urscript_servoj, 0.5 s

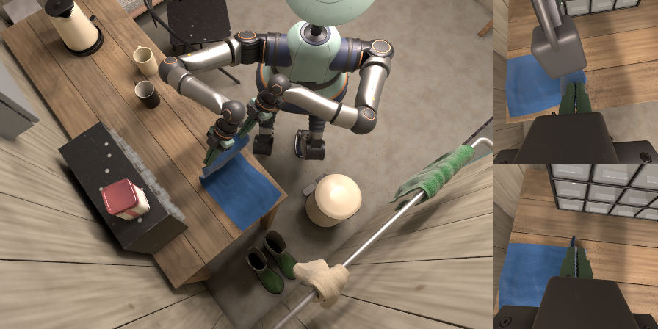R joints 113 53 -91 109 -106 106 -87, 483 -318 231, 41 -38 -83, -69 -73 -1, 3. L joints 99 -10 -75 95 -112 81 -123, 362 -218 213, 40 -47 -78, -76 -65 0, 2. Torso joints 252. Camera 813 -138 1224, -32 -5 -95, -10 99 -2
servoj([1.9794, 0.9322, -1.5867, 1.9094, -1.8419, 1.8496, -1.5210]) # right
rq_move(246) # right
servoj([1.7221, -0.1765, -1.3135, 1.6538, -1.9613, 1.4085, -2.1499]) # left
rq_move(248) # left
set_torso([0.252])

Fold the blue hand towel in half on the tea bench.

servoj([1.8409, 0.6811, -1.6958, 1.7221, -1.9905, 1.6945, -1.4078]) # right
rq_move(253) # right
servoj([1.6508, -0.0783, -1.4476, 1.6767, -2.0770, 1.4709, -1.8928]) # left
rq_move(254) # left
